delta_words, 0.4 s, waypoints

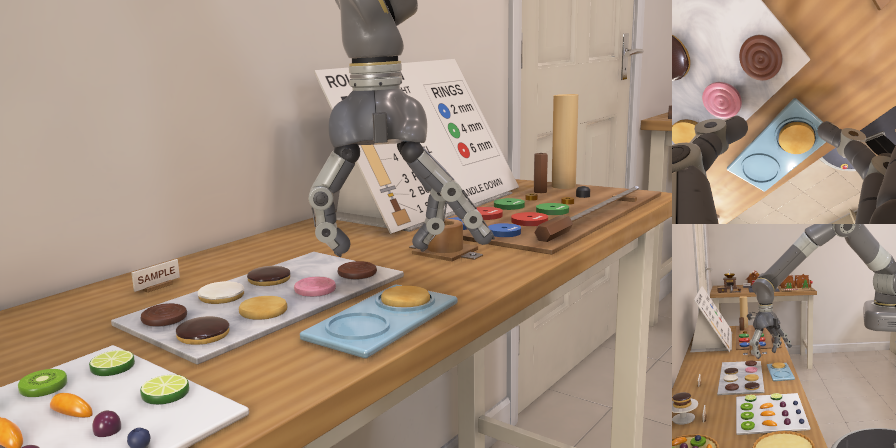R 43 217 798, 0 100 0, 100 0 -1, 74, tips 0 -51 174, 30 115 164, 0 47 175, -30 115 164. Camera 292, -1 24 97, 100 6 0

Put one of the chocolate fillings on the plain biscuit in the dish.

R left 29 down 11 away 64 cw 7 open 5t500499502i500509493m500504503r500509493
